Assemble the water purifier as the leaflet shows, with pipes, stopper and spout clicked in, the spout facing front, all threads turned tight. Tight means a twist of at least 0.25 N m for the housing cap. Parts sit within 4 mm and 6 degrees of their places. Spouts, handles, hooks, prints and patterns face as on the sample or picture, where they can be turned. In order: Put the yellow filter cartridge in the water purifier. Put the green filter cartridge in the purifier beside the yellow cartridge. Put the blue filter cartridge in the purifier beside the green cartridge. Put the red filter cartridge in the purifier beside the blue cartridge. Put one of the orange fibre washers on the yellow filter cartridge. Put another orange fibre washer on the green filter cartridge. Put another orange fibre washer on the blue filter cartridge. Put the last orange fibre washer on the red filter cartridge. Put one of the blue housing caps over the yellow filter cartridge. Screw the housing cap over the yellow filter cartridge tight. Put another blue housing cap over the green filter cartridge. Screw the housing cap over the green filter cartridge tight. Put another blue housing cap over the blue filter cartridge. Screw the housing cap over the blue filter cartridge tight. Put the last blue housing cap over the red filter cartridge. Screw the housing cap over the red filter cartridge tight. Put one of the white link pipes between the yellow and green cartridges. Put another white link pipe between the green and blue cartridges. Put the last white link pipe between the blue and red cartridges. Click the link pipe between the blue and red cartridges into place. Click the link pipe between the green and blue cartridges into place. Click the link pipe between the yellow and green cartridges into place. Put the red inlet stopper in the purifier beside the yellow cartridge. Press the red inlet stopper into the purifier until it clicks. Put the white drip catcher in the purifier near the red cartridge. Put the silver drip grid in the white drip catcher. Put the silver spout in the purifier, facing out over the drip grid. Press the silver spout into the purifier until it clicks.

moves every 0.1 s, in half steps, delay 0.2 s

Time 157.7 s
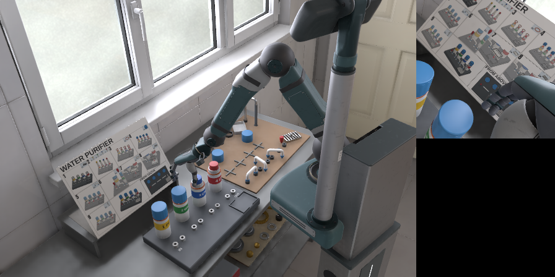C535 R468744535492599486413500549068t515506624i521588626m505588625e547620516

R563500585500524500500
R563500585501524497500
R564500587501524497500
R566500586502524499500
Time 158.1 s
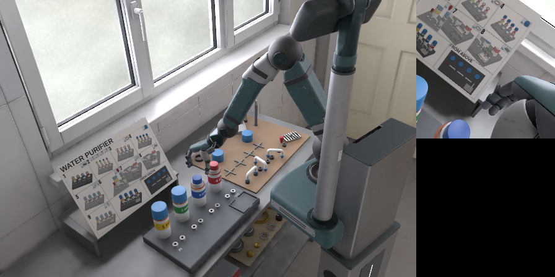C535 R482743553489599487423500564068t515506624i521588626m505588625e553618522

R567500588502526499500
R566500586500526500500
R563502585500526500500
R560502578502522499500
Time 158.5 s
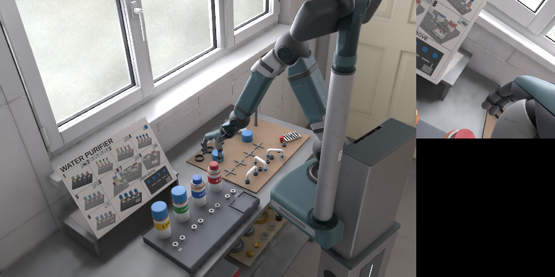C535 R495743571488599489436500577068t515506624i521588626m505588625e559617527

R552502566502518499500
R537500549502514499500
R525500533500508500500
hold
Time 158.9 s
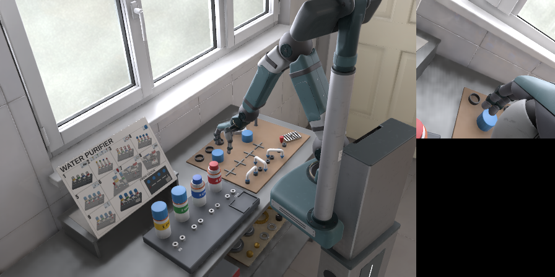C535 R506744586486599492449500586068t515506624i521588626m505588625e563617533

R505500506
R504500503500500500500
hold
hold
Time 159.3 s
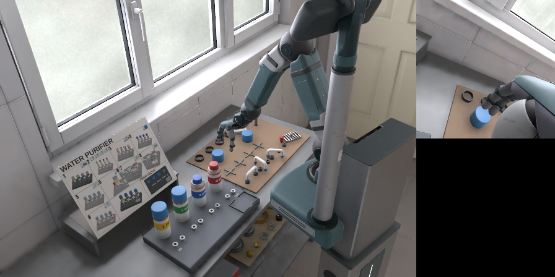C535 R508744589486599492451500587068t515506624i521588626m505588625e563617534

hold
B495500496
B483500484
B469501471
R505496497 B461501466
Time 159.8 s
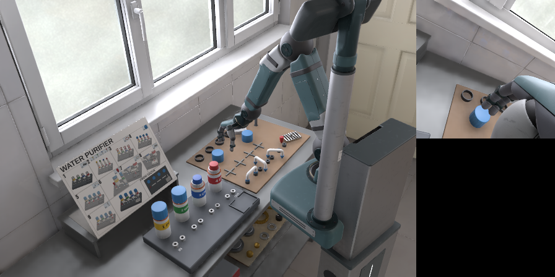C535 R509744589486599492452500588068t515506624i521588626m505588625e564617534

B463501471
R498500501500500500500 B475500481
R496502502
hold
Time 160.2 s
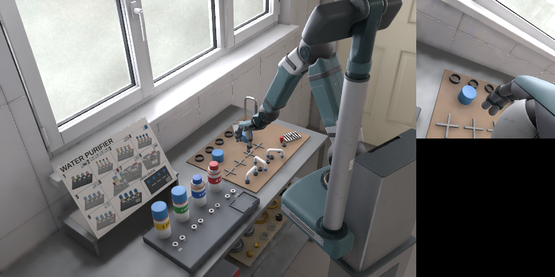C535 R529743585485599494461500592068t515506624i521588626m505588625e577617525

hold
hold
hold
hold
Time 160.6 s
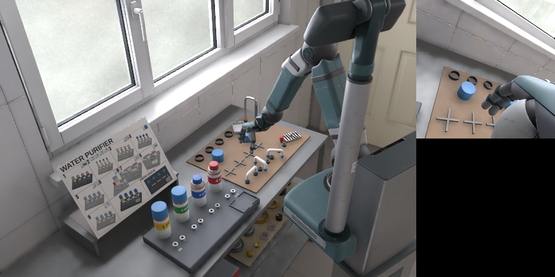C535 R530744584485599494462500592068t515506624i521588626m505588625e579617523

hold
hold
hold
hold
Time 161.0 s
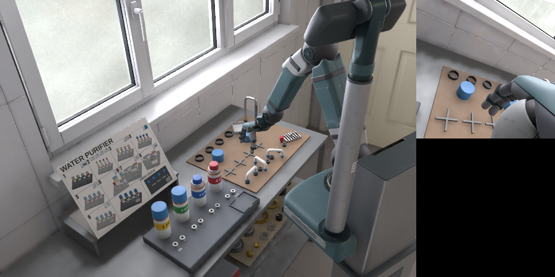C535 R530744584485599494462500593068t515506624i521588626m505588625e579617523

R493506508500498500500t500499500i500501500m499501500
R485514519501496497500
R474524533503494496500
R460532546503492496500
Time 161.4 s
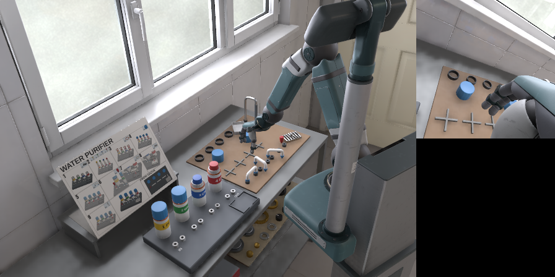C535 R530744585485599494462500592068t515505624i521588626m504588625e578618524

R450542557504488494500
R445548564504486494500
R442550568504488494500
R442550568505486493500
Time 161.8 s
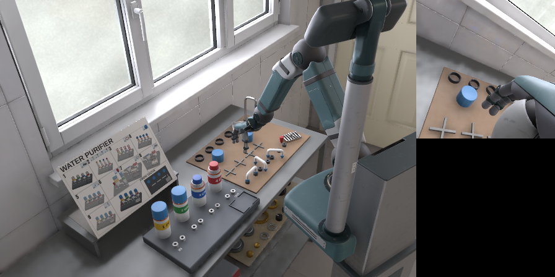C535 R522751594490599495456500590069t515505624i521589626m504589625e571626533

R442550568505486493500
R443550565506488495500
R447546561505490496500
R455538550505490496500
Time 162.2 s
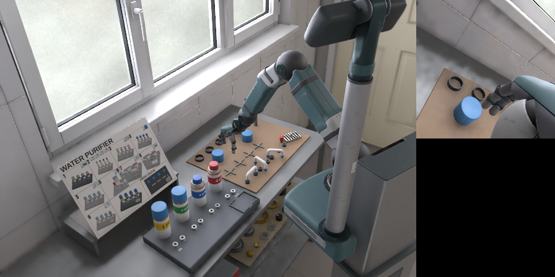C535 R509762609496600497447501585069t515505624i521589626m504589625e562640544

R469526537
R482516522504496498500
R492506511
hold
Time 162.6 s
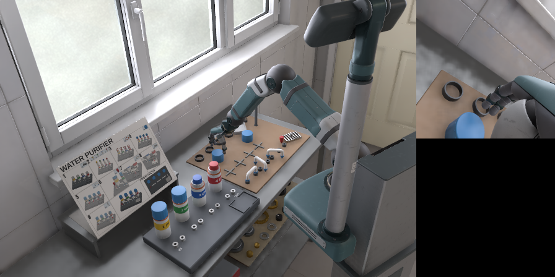C535 R500770619500600499441501581069t515505624i521589626m504589625e556654551

hold
hold
R500512500
R499524498500500500500
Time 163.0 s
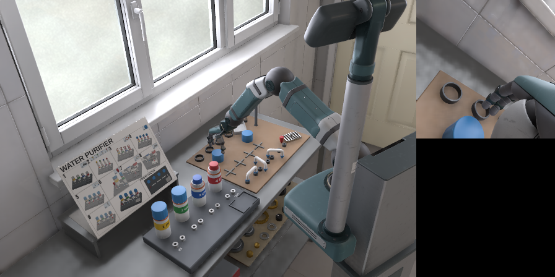C535 R498772622500600500440500580069t515505624i521589626m504589625e555656552

R499536498
R500540500
R500532500
R500520500
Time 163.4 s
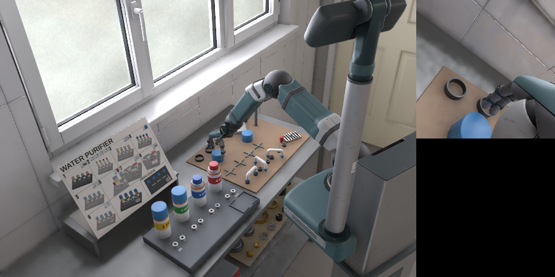C535 R498778621500600500440500580069t515505624i521589626m504589625e554659553

hold
hold
hold
hold
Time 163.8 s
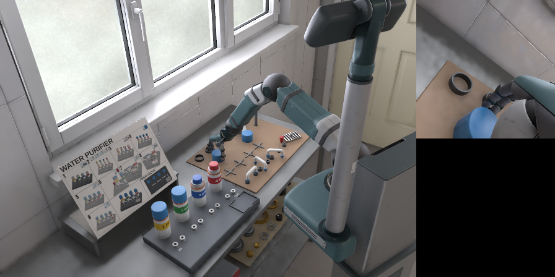C535 R498781621500600500440500580069t515505624i521589626m504589625e553663554

Rt500506500i500497500m500495500
hold
Ri500496500m500495500
Rt500505500i500497500m500495500
Rt500504500i500496500m500495500
Rt500504500i500496500m500495500
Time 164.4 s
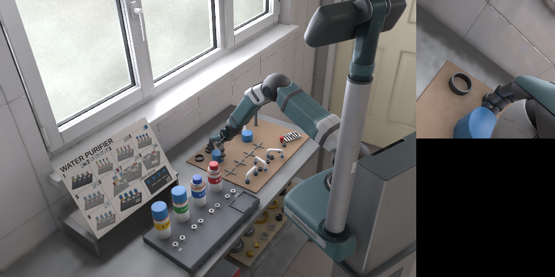C535 R498781621500600500440500580060t515510624i521586626m504584625e553663554

Rt500504500i500496500m500495500
Rt500499500i500496500m501500500
Ri500495500
Rt500501500i500500499m500499500
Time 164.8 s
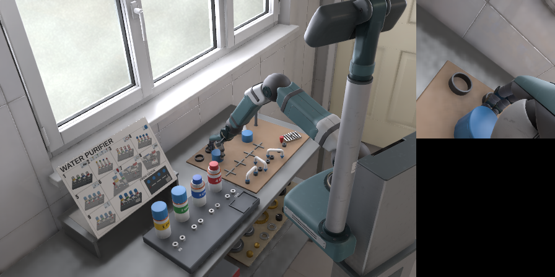C535 R498781621500600500440500580052t515513624i521581626m504579626e553663554

Rt501510499i500496499m500496499
Rt501518498i499492499m500494499
Rt501521497i499488499m500493499
hold
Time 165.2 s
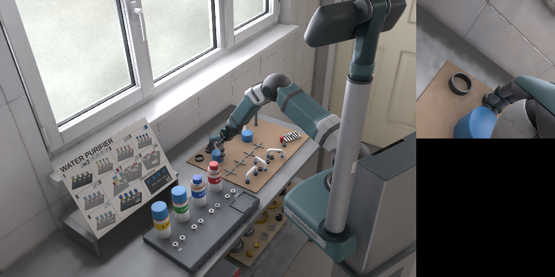C535 R498781621500600500440500580051t515513624i521580625m504579625e553663554

R500498500t501520497i500486498m500491498
R500494500
R499484498
R499470494
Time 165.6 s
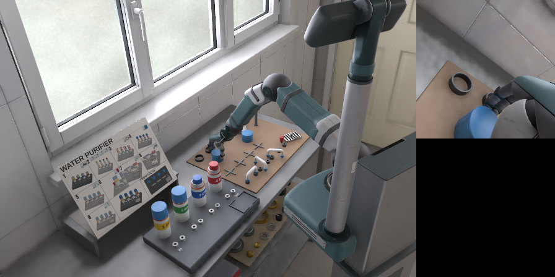C535 R498781621500600500440500580049t515515624i521579625m504578626e553663554

R495458480500498500500
R492446464500494500500
R486438447500492500500
R480436432500490500500
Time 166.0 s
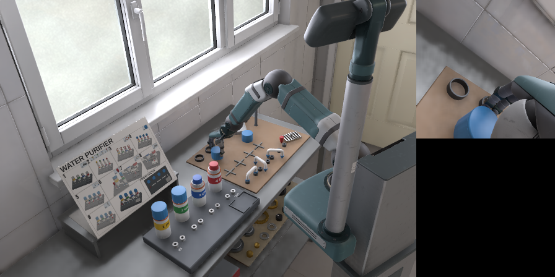C535 R498775619500600500440500580048t515515624i522579625m504578625e554657552

R478438422500488500500
R478438417499488498500
R476438414497486499500
R474438415497486499500
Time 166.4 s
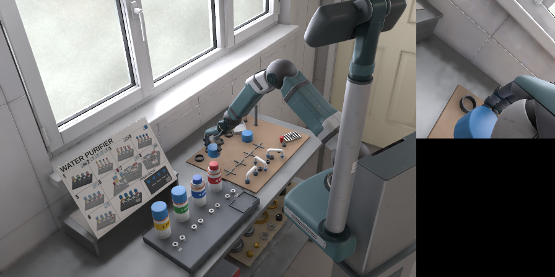C535 R494762606499600501434499575048t515515624i522579625m504578625e555643542

R474438415500486500500
R474440413500484500500
R474450410499484498500
R473462407497484499500
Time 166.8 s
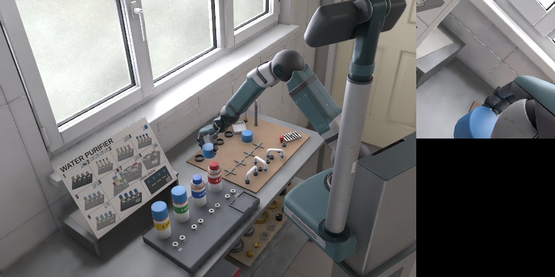C535 R489748587499600501426499567048t515515624i522579625m504578625e558631530

R471476403498482501500
R471490399500480500500
R473498402500480500500
R473502411498482501500
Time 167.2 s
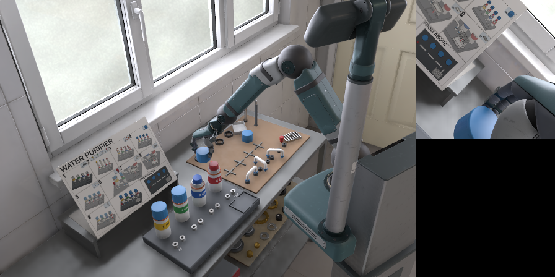C535 R484739567500600500418499557048t515515624i522579625m504578625e560623518

R480504430497486499500
R485502451498490501500
R491500471
hold
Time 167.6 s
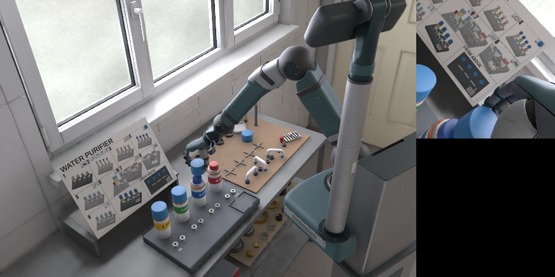C535 R479739549500600500411500546048t515515624i522579625m504578625e559622512

hold
hold
R499508498502496499500
R501518497504494498500
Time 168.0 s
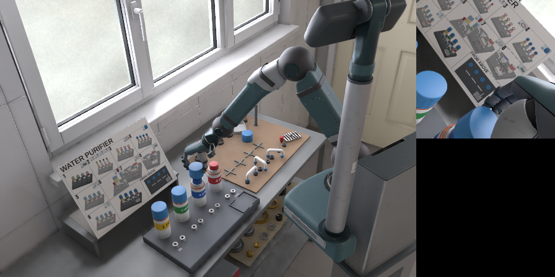C535 R478739545499600500410499544048t515515624i522579625m504578625e559621510

R502526499
R500532500
R500530500500498500500
R500524500
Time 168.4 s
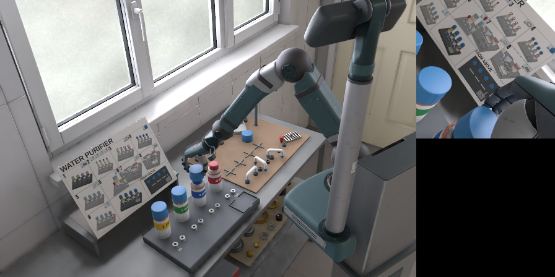C535 R478743545500600502409499542048t515515624i522579625m504578625e557623511

R500514500
R502508499500500500500
R502504499
R500502500
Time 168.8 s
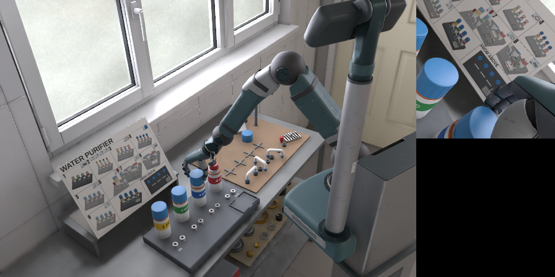C535 R478748545500600502409499541048t515515624i522579625m504578625e554626513

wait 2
Rt501516498i499491499m501494499
Rt500505500i500497500m500498500
Rt500499500i500501500m500501500
Rt500497500i500503500m500503500
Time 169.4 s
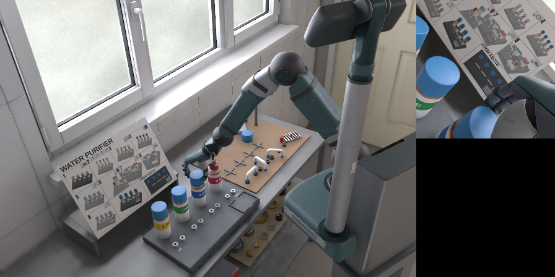C535 R478749545500600502409499541049t515515624i521579625m504578625e553626513

Rt500495500i500505500m500505500
Rt500491500i500509500m500509500
Rt500493500i500506500
Rt500496500m500504500
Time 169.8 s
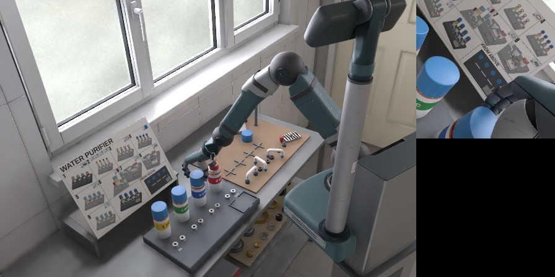C535 R478749545500600502409499541056t515511625i521582626m504582626e553626513

R499498503501500502500
R492492506503504512500t501500500
R482486509506504522500
R467490491506498517500t500501500
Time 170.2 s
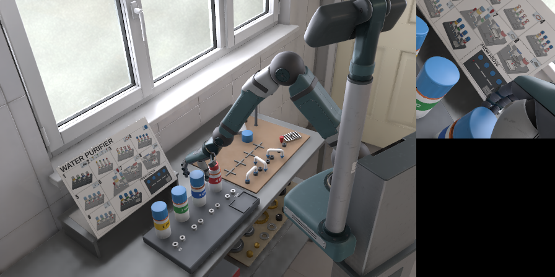C535 R478749545500600502409499541069t515505625i521588626m504588626e553626513

R454496473501492506500
R442500486t501507501
R440500509t500510501
R452500534501502502500t497512501
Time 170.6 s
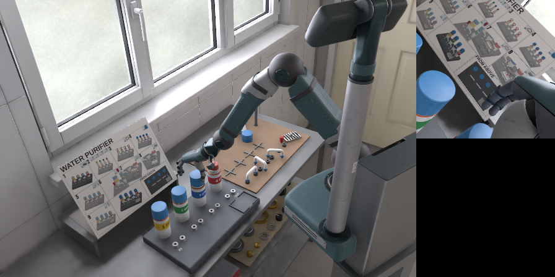C535 R471747543489599505409488540075t515498624i521588626m504588626e552627512

R472500551501504502500t494510500
R496502557502508499500t490507499
R522502554500510500500t491501499
R545502538500510500500t493498499
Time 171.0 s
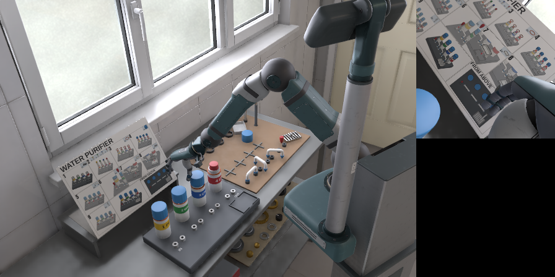C535 R461747549489599505410488541064t521509625i521588626m504588626e547631515

R556502520500508500500t496495500
R556502493t498493500
R550502469502498499500t501492500
R528502451502492499500t503492500
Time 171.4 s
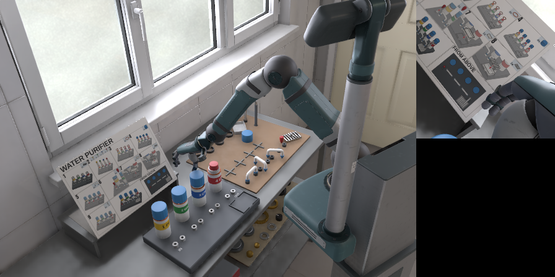C535 R469747558489599505413488548060t511513624i521588626m504588626e550630518

R503500441500490500500t505493500
R478500444500488500500t508497501
R455500457500490500500t510501501
R440502482498494501500t509505501
